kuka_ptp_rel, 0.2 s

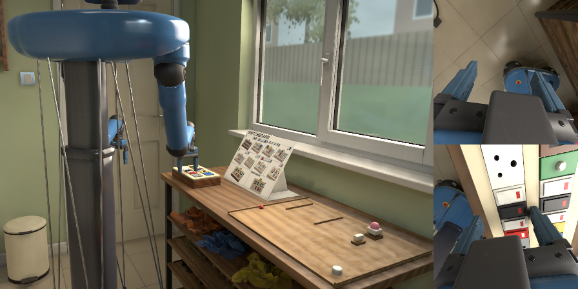R joints -17 25 77 -1 -102 -33, 563 -67 62, 1 -1 -100, 77 -64 1, 82. L joints 16 20 87 0 -108 -16, 534 350 77, 0 0 -100, 0 -100 0, 94. Torso joints 681. Base. Camera -1106 -829 548, 92 33 -18, 34 -94 2

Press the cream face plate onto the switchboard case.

R: PTP_REL {A1 0.11, A2 -1.03, A3 6.23, A4 -0.10, A5 -3.49, A6 -0.04}
R: GRIP(82.1)
L: PTP_REL {A1 0.08, A2 -0.32, A3 0.72, A4 0.04, A5 -0.26, A6 -0.07}
